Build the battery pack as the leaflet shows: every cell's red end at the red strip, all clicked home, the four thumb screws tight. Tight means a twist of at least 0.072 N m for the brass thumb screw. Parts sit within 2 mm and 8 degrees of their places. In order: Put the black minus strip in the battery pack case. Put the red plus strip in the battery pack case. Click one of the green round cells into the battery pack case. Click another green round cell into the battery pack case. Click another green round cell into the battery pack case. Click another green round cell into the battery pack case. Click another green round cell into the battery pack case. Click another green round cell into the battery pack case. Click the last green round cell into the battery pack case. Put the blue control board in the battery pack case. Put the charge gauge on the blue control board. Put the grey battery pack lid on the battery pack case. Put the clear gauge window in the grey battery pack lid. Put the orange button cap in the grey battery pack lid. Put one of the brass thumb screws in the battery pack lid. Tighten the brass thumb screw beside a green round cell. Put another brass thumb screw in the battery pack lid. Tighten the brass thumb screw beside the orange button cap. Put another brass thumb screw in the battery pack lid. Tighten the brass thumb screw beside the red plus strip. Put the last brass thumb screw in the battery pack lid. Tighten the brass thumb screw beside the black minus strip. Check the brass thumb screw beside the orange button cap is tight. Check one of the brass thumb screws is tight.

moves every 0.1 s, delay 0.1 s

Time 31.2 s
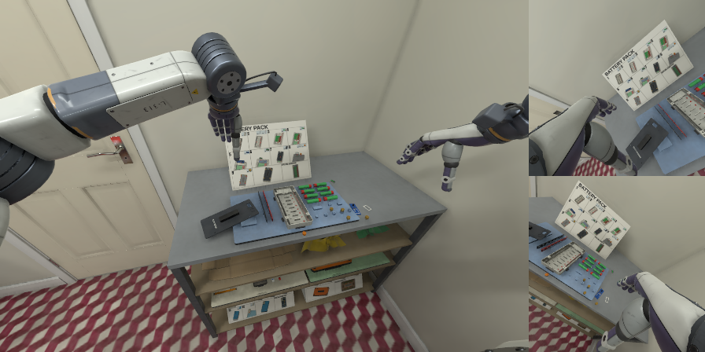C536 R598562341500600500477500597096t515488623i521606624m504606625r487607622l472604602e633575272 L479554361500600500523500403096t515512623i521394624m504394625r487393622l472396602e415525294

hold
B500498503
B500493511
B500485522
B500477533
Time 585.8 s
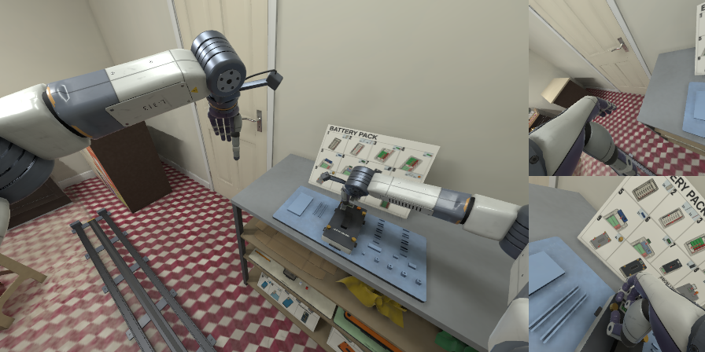C536 R579628380501600499519501598007t517531606i518563608m506544570r490542561l478540555e624564292 L479554361500600500523500403096t515512623i521394624m504394625r487393622l472396602e415525294

R499500501501452501500l500500502
R499499502500457501500r500500502l500500502
R499499501500460501500m500500502r500500502
R499499501500462501500
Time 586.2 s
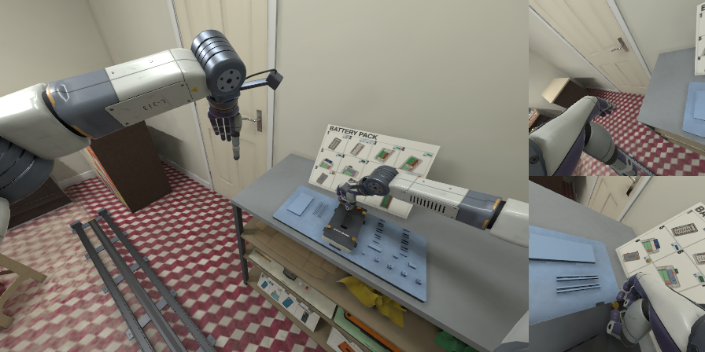C536 R579628380501600499468501595007t517531606i518563608m506544573r490542563l478540558e627562288 L479553361500600500523500403096t515512623i521394624m504394625r487393622l472396602e415525294

R499499501501462501500l501500501
R499499502501461501500r500499501
R499500501500459501500l500499501
R498500501500455501500r500499501l500499501
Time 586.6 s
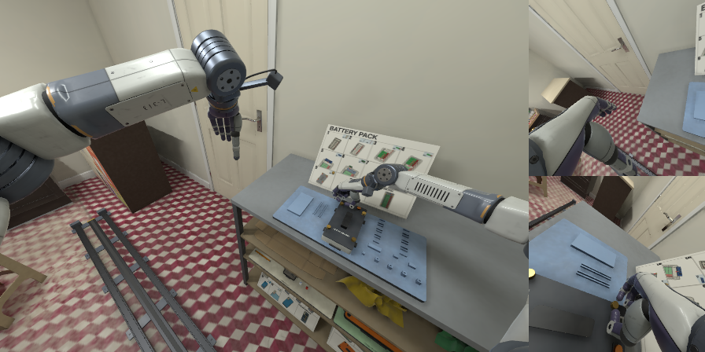C536 R579628380500600500425501566007t517531606i518563608m507544574r490541565l479540559e625564291 L479553361500600500523500403096t515512623i521394624m504394625r487393622l472396602e415525294

R498500500500450500500r500499501
R498500500500445500500
R498500500500441500500
R497501500500439500500
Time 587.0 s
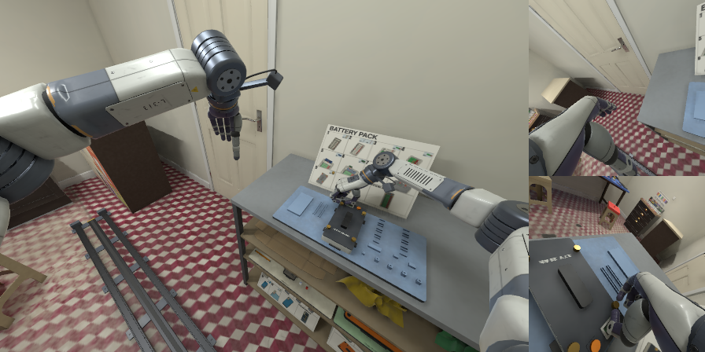C536 R578628380500600500400500502007t517531606i518563608m507544574r490540566l478539559e614569305 L479553361500600500523500403096t515512623i521394624m504394625r487393622l472396602e415525294

R498500499500440499500e443499548
R499499499500448499500
R500498499500458499500
R500501499499474499500
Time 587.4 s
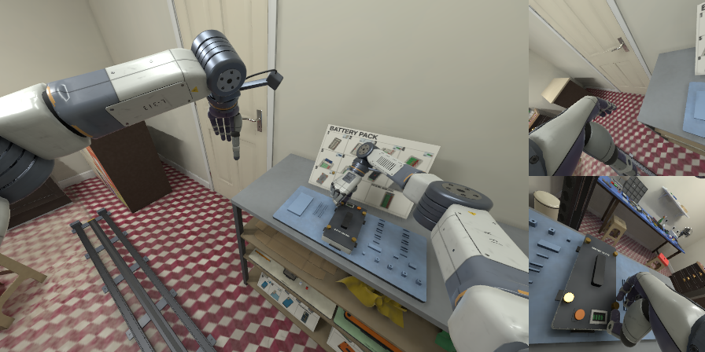C536 R578628380498600501423499437007t517531606i518563608m507544574r490540566l478539559e595569319 L479554361500600500523500403096t515512623i521394624m504394625r487393622l472396602e416525294

R501502499499488498500
R502502500
hold
hold
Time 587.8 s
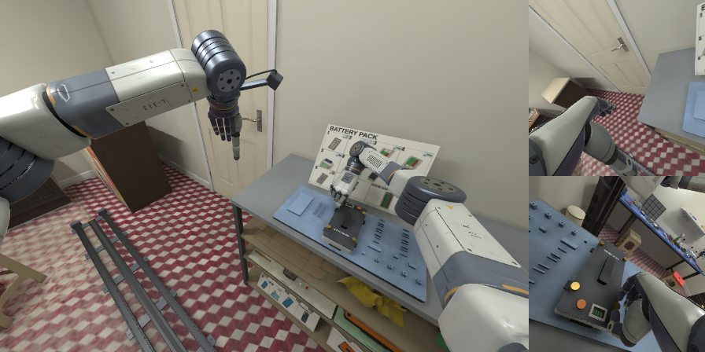C536 R578629380500600500430500429007t517531606i518563608m507544574r490540566l478539559e590569322 L479554361500600500523500403096t515512623i521394624m504394625r487393622l472396602e415525294

hold
Rt500505500i500495500
hold
Ri500495500
Rt500498500i500499500
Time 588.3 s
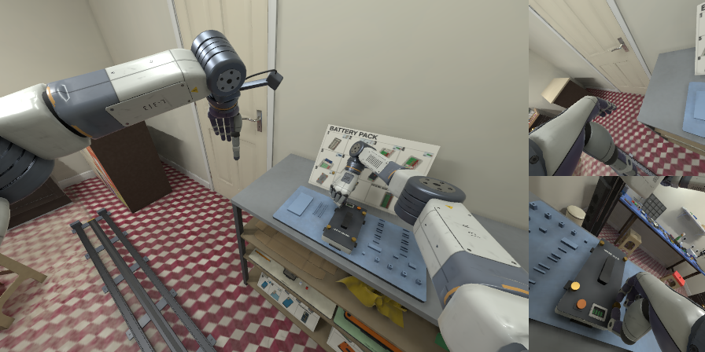C536 R578628380500600500430500429003t517534607i518560609m507544574r490540566l478539559e590569322 L479554361500600500523500403096t515512623i521394624m504394625r487393622l472396602e416525294

Rt501500499i501497498m500500499r500500499
Rt501503498i501495497m500500497r500500497l501500497
R500501500500502500500t501505497i501494496
R500500501500512500500t500504498i501494497m500500497r500500497
R500500502500526500500t500505498i501493497m500500497r500500497l501501498
R500500503500542500500m500500497l501501498e544499472
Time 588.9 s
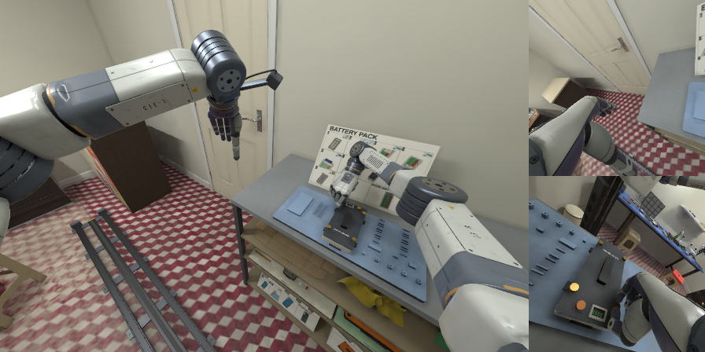C536 R578629380500600500423500436002t518535606i518559608m507544571r490540562l479539556e595570319 L479554361500600500523500403096t515512623i521394624m504394625r487393622l472396602e416525294

R501501503501553500500m500500497r500500497l500500498
R501501502501559501500m500500497r500500497l500500498
R502501502500560501500m500500497l500500498
R502501502500558501500m500500497r500501498l500501498
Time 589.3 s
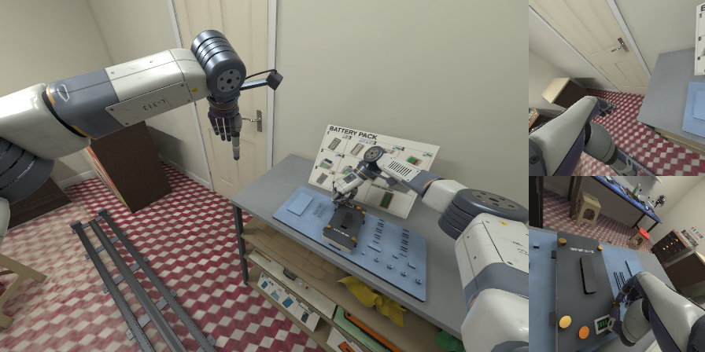C536 R578629381501600500400501500001t518535606i518559608m507544567r490540559l479540554e615569304 L479553361500600500523500403096t515512623i521394624m504394625r487393622l472396602e415525294

R502501502500555501500e532486463
R502501502501551501500m500501498r499501498l500501499
R502501501501545500500
R502501501501540500500
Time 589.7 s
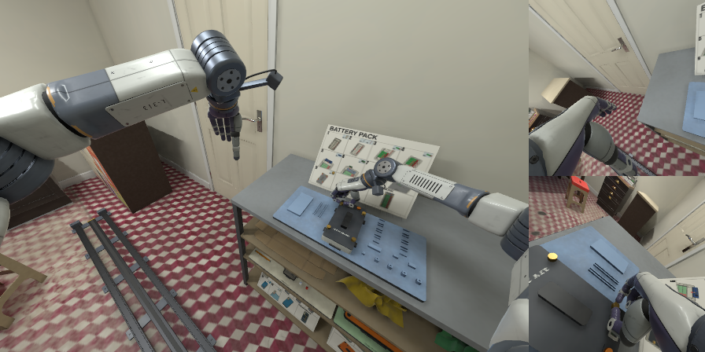C536 R579629381500600499429501571002t518534606i518558608m507545564r490541557l478541552e626564291 L479553361500600500523500403096t515512623i521394624m504394625r487393622l472396602e416525294

R501501501500539500500m500500499r500502499l500501499
R501501501500538501500
R501501500500538501500
R501502500500540500500
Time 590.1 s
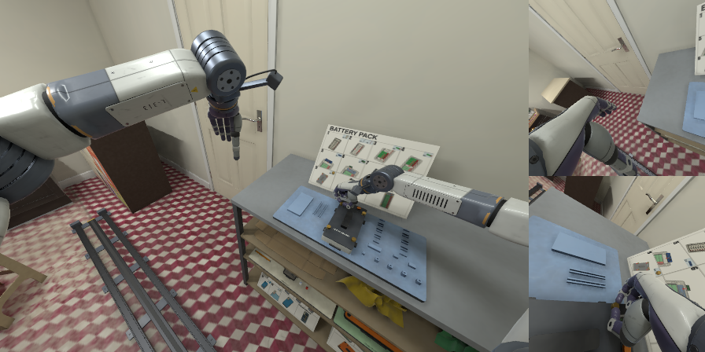C536 R579628380500600500473500596002t518534606i518558608m507545563r490543556l478542551e627563288 L479554361500600500523500403096t515512623i521394624m504394625r487393622l472396602e416525294

R501501500500545500500
R501501500500549500500
R501501501500553500500
R501501501499557500500
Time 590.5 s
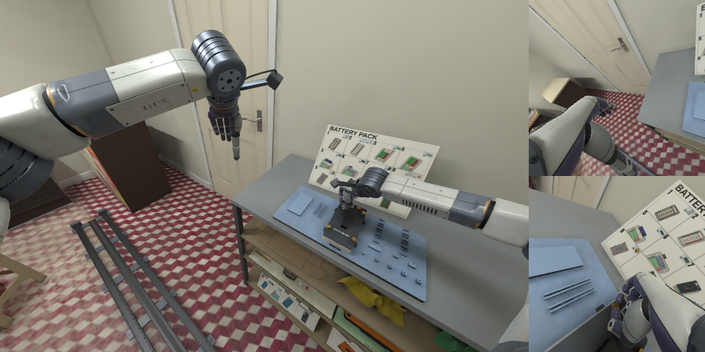C536 R579628380499600500527500596002t517534606i518558608m507545563r490543556l478542551e624565293 L479554361500600500523500403096t515512623i521394624m504394625r487393622l472396602e416525294

R501502500499560500500
R500502500499561499500e463511540
R500502500499561499500
R500502501498560499500
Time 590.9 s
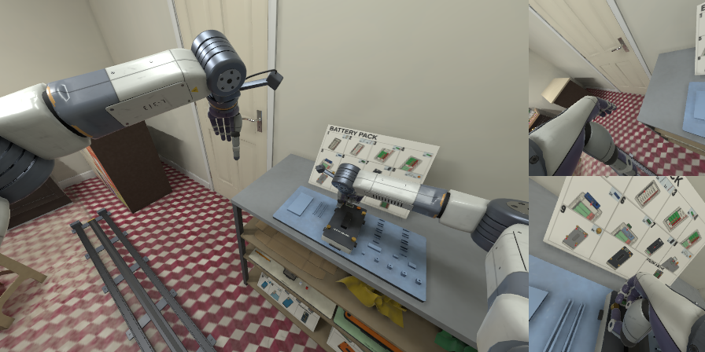C536 R579629380499600501587500549002t516533607i518557607m507545563r490543556l478542551e612569307 L479554361500600500523500403096t515512623i521394624m504394625r487393622l472396602e416525294

R500502501498553500500e463509529
R500502501498543500500
R500502501499526500500
R501502501499512500500
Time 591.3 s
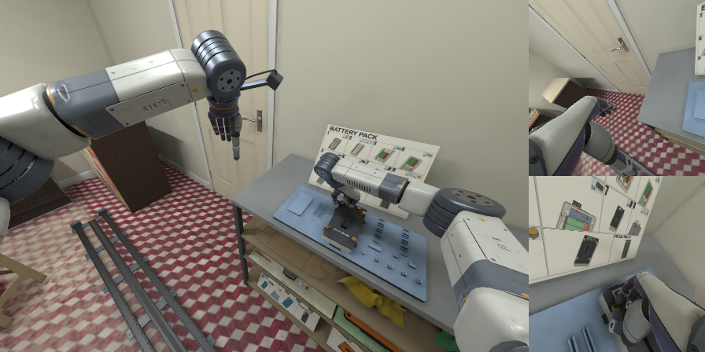C536 R579628379500600501599500483002t515534606i518558608m507545563r490543556l478542551e600572316 L479553361500600500523500403096t515512623i521394624m504394625r487393622l472396602e416525294

hold
R501502501t504506497i501496498
hold
Rt502504498i501497499
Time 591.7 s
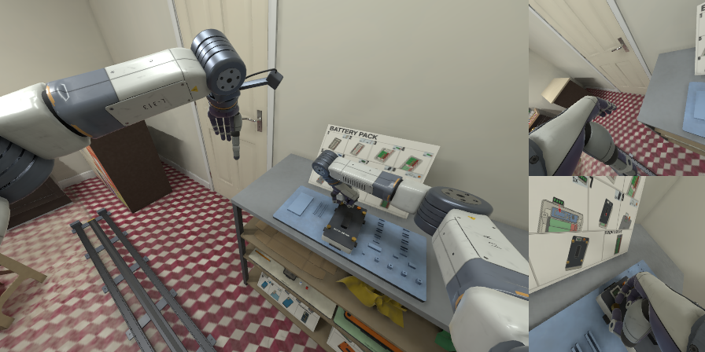C536 R579628379500600501598500480002t516534606i518558608m507545563r490543556l478542551e600572316 L479553361500600500523500403096t515512623i521394624m504394625r487393622l472396602e416525294

R501500501t499500500i500499500
R501500501499494501500t499498500i499502500
R501500501499481501500t499496501i499504500
R501501500499466501500t500496500
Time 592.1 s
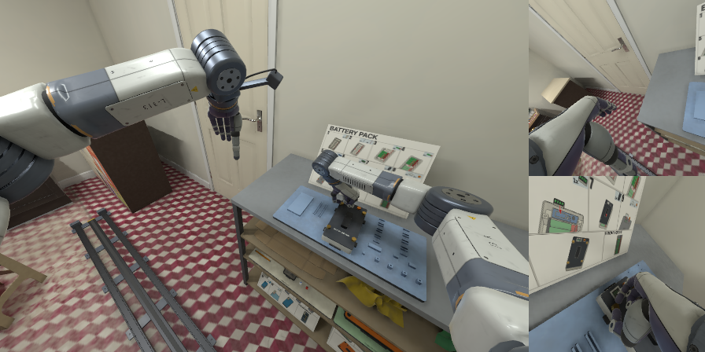C536 R579628379500600501599500485004t515533606i518558608m507545563r490543556l478542551e601571315 L479553361500600500523500403096t515512623i521394624m504394625r487393622l472396602e416525293

R501500500499452500500
R502500500500444500500t501501500i500502500m500499504r500498502l500499501e537488470
R501500501500441500500t502501500m500499506r500498506l501498505
R501500501500440500500t502501500m500500507r500500505l500499503
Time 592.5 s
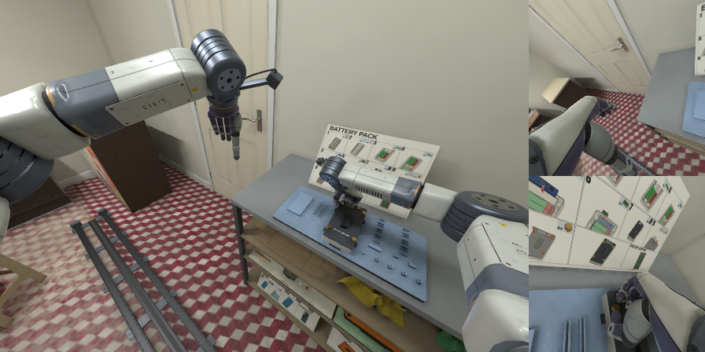C536 R579628380500600500588500547008t515530607i518562608m507544565r490541557l478541552e614568305 L479554361500600500523500403096t515512623i521394624m504394625r487393622l472396602e415525294

R500501501500440500500m500500506r500500504
R500500501500441501500r500499503l500500502
R500500501500445501500r500499503
R500500501500449501500
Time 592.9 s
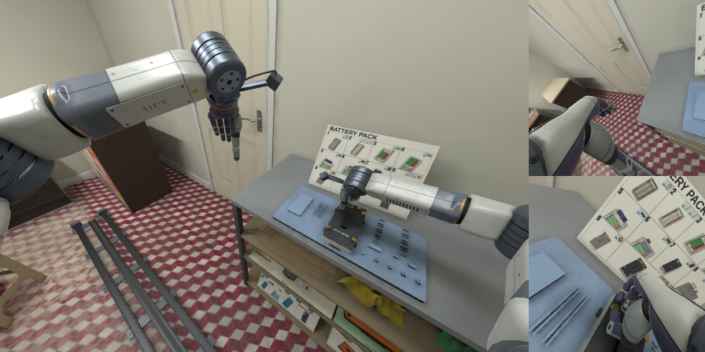C536 R579628380500600499528501596008t517530607i518563608m507544572r490540563l478541555e625565292 L479554361500600500523500403096t515512623i521394624m504394625r487393622l472396602e415525294

R500500501500454501500m500500501l500500502
R500500501501458502500r500500502e505494493
R500499502501461502500m500500502
R500499502500461501500
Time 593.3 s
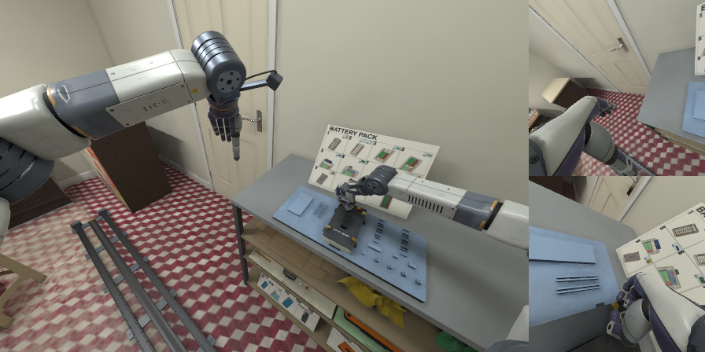C536 R579629380501600499468501595008t517530607i518563608m507544573r490540565l478540558e627563288 L479554361500600500523500403096t515512623i521394624m504394625r487393622l472396602e415525294

R499500501500462501500l501499501
R498500501500461501500
R498500501501456500500
R498499501501450500500l500499501
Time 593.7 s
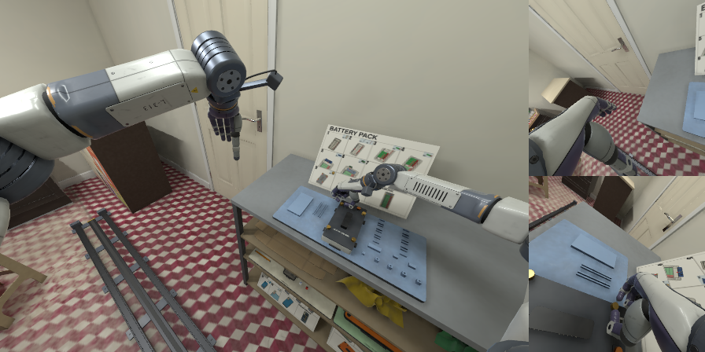C536 R579628381500600499425501566008t517530607i518563608m507544574r490540566l479540559e624566293 L479554361500600500523500403096t515512623i521394624m504394625r487393622l472396602e415525294

R499500500500445500500
R498500500500442501500
R498500500500440500500
R498500499500440500500
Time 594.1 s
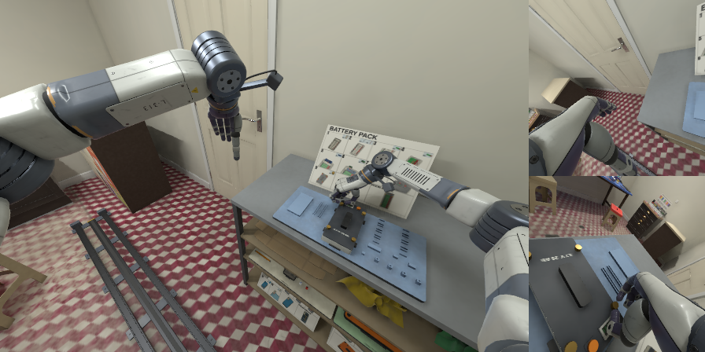C536 R578628381499600501400499498008t517530607i518563608m507544574r490540566l478539560e610571308 L479554361500600500523500403096t515512623i521394624m504394625r487393622l472396602e415525294

R498500499499445499500e442496542
R499499498499454499500
R500499499500469498500
R501501499500485498500
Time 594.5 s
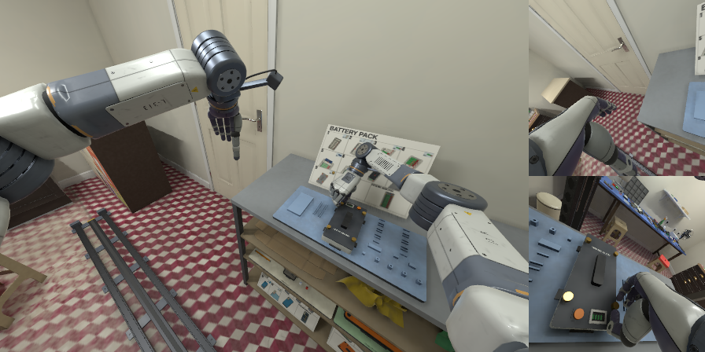C536 R577628380498600501424499436008t517530607i518563608m507544574r490540566l478539560e592569320 L479553361500600500523500403096t515512623i521394624m504394625r487393622l472396602e416525293

R502502500
hold
hold
hold
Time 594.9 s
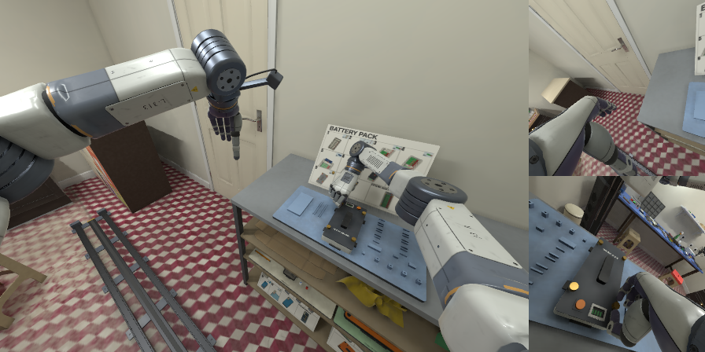C536 R578628380500600501429500430008t517530607i518563608m507544574r490540566l478539560e590569321 L479553361500600500523500403096t515512623i521394624m504394625r487393622l472396602e415525294

Rt500505500i500495500
hold
Ri500495500
Rt500500499i500499500
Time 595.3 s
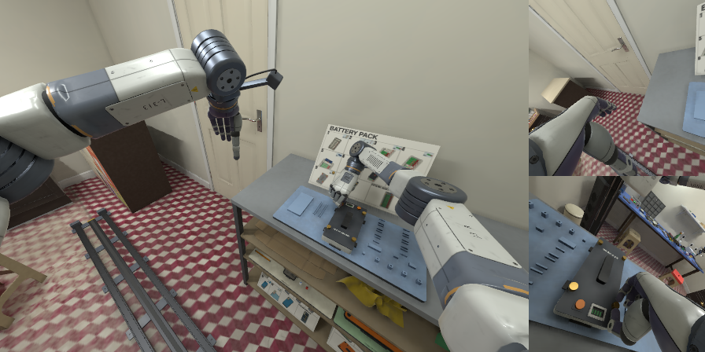C536 R578628380500600501429500430002t517534607i518560609m507544574r490540566l478539560e590569322 L479553361500600500523500403096t515512623i521394624m504394625r487393622l472396602e416525294

R500501500i501497498
Rt501502498i501495497m500500497r500500497l501501498
R501501500500503500500t501504497i501494496
R501500501500515500500t501504498m500500497r500500497l501501497
R501500501500529500500t500505498i501493497m500500497r500500497
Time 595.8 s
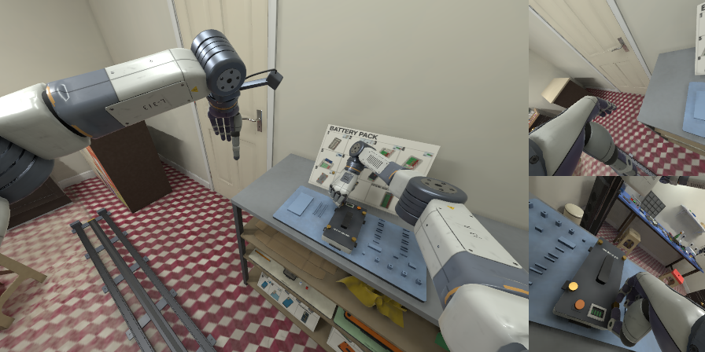C536 R578629380500600501427501432001t518534605i518559607m507544571r490540563l479540558e593570320 L479553361500600500523500403096t515512623i521394624m504394625r487393622l472396602e416525294

R502501501500544501500m500500497r500500497l500500498e547502470
R502501501500554501500m500500497r500500497l500500498
R502501501500560501500m500500497r500500497l500500498
R502501501500560501500m500500497l500501498
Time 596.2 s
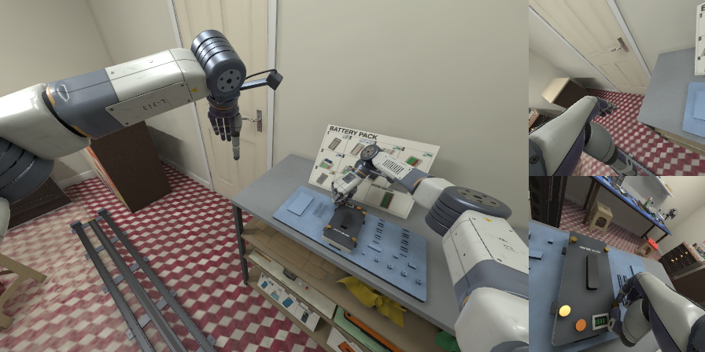C536 R578629381501600500400501495001t517534605i518558608m507544567r490540560l479540554e612570307 L479554361500600500523500403096t515512623i521394624m504394625r487393622l472396602e415525294

R502501501500557501500t501505498m500500497r500501497l500501498e540489456
R502501501501555501500
R502501501501549501500m500501498l500501498
R501501500501544501500r499501499
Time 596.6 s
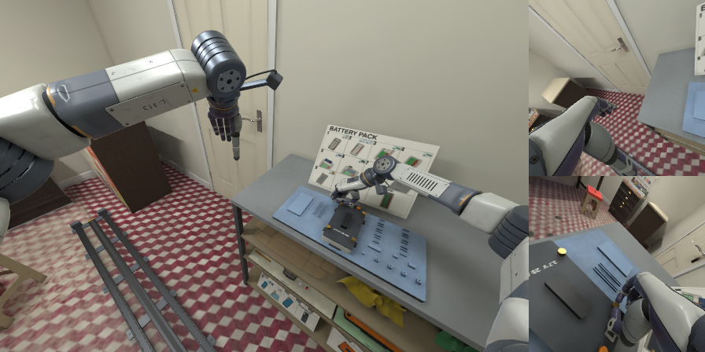C536 R579629381501600500418501557001t518534606i518558608m507544564r490541557l478541552e625566292 L479554361500600500523500403096t515512623i521394624m504394625r487393622l472396602e416525294

R501501500500540500500
R501501500500539500500
R500501500500539501500t500505498m500500499r500502499
R500501500500538501500
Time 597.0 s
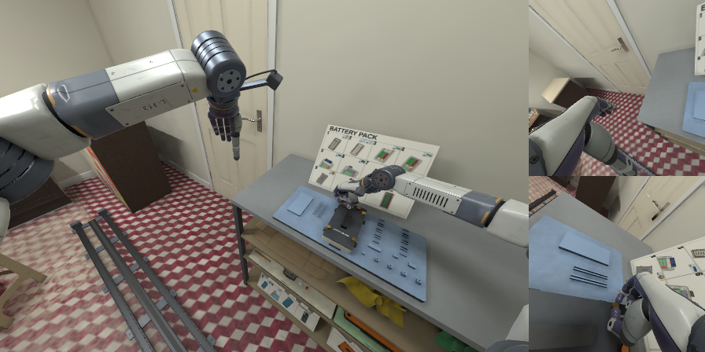C536 R579629380500600500459500591002t518534606i518558608m507545563r490542556l478542551e628564288 L479554361500600500523500403096t515512623i521394624m504394625r487393622l472396602e416525294

R500502501500541500500
R500501501500546500500
R500501501500551500500
R500501501500555500500
